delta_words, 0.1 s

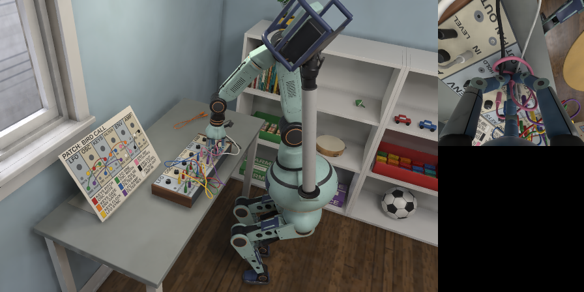R 45 968 1317, -1 100 -1, 19 0 -98, 5, tips 0 -10 146, 9 6 146, -9 6 146. Base. Camera 1787, 4 58 81, 100 -7 0

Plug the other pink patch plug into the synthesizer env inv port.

R down 2 away 1 tipaway 0 open 14t500520488i474484480m526484480 B500500500
